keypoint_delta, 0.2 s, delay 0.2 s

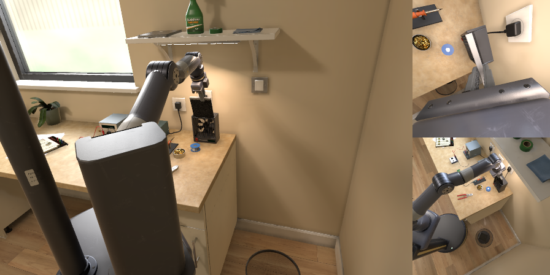R -45 429 1310, 12 92 37, 29 -39 87, 13. Camera 1466, -3 45 89, 100 7 0

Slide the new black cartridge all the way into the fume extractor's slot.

R504507511504496514500497505
